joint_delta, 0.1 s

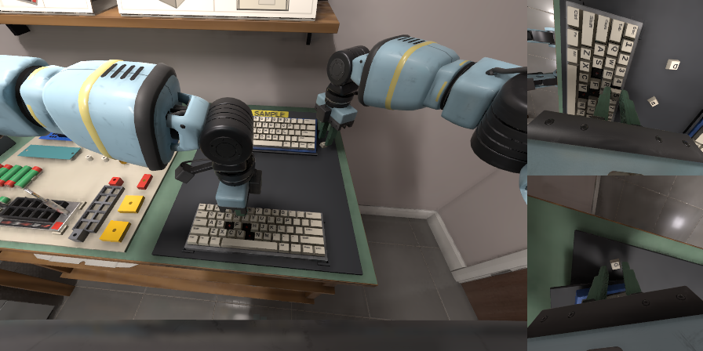R joints 128 17 -111 51 107 -80 98, 674 -190 40, -1 0 -100, -92 -40 1, 25. L joints 135 21 -105 113 97 -76 -6, 427 49 53, 1 0 -100, 100 -9 1, 17. Torso joints 339. Base. Head 0 51. Camera 212 0 433, 62 0 -78, 0 -100 0

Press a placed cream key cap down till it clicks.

R507504503506500499504500 L509501505502506495501496 T492
